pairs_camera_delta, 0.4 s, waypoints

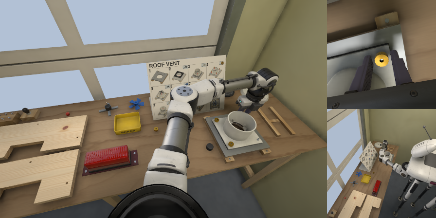R 404 30 725, -1 68 73, 98 -12 12, 31. Base. Camera 610, 0 -68 -73

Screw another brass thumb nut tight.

position x=+0 y=+0 z=+0 rotation rx=+0.2 ry=-38.1 rz=-41.2 | base forward=+0 left=+0 turn_left=+0.0
